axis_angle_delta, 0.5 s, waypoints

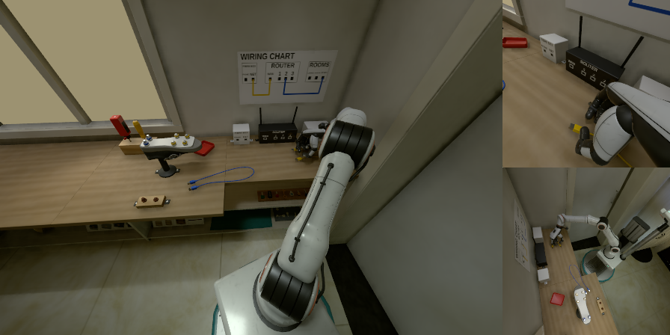R 546 -439 811, -9 37 -92, 99 -8 -13, 9, tips 24 45 154, 25 88 157, 9 62 105, -14 57 94, -30 56 85. Base. Camera 15 120 1424, 64 -30 -71, -42 -91 0

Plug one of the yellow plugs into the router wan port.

position: -0.8 1.3 -2.5; rotation: 0.63 -0.71 0.32 10.5; gripper: 0.9; thumb: 0.0 0.0 0.0; index: 0.0 -0.1 0.0; middle: 0.0 0.0 0.0; ring: 0.0 0.0 0.0; little: 0.0 0.0 0.1
base: 0.0 0.0 0.0
